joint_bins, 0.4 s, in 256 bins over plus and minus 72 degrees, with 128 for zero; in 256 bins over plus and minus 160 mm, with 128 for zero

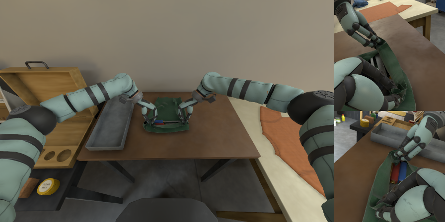R joints 87 50 -82 81 156 -77 -15, 482 -82 54, -49 2 -87, 17 98 -7, 0, tips 13 32 105, 19 41 105, 4 39 106. L joints 77 47 -65 80 147 -87 -4, 478 79 51, -50 -1 -87, -15 99 7, 0, tips 13 -35 103, 17 -46 104, 3 -44 104. Torso joints 211. Base. Head 0 39. Camera 166 0 481, 66 0 -75, 0 -100 0

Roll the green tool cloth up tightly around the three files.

121 114 134 102 139 105 132 0 128 128 128 128 128 128 128 128 128 126 116 130 104 140 110 129 0 128 128 128 128 128 128 128 128 128 127 128 128 128 128 128
